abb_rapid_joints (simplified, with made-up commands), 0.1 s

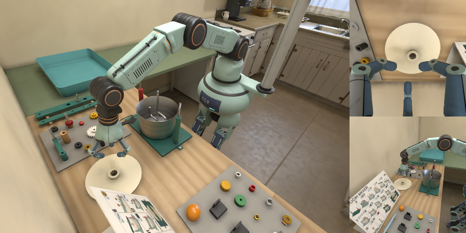R joints -2 60 51 0 57 -58, 698 21 124, 11 0 -99, 49 87 6, 50, tips 0 -33 135, 28 17 134, -29 17 134. Torso joints 306. Base. Camera 834 455 661, -55 -53 -64, -73 68 7
MoveAbsJ [-1.7,60.3,50.6,-0.4,57.1,-58.3], v10, fine, tool0;
g_MoveTo 50.4;
Set_thumb [0.0,-33.5,134.5];
Set_index [28.4,17.0,134.3];
Set_middle [-28.5,16.7,134.3];
Set_torso [306.2];
Set_base [0.0,0.0,0.0];

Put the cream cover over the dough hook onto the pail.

MoveAbsJ [-2.8,66.0,44.3,-0.4,57.2,-57.1], v300, fine, tool0;
g_MoveTo 51.0;
Set_thumb [0.0,-33.9,134.0];
Set_index [28.7,17.1,134.4];
Set_middle [-28.5,16.6,133.9];
Set_base [0.0,0.2,0.0];
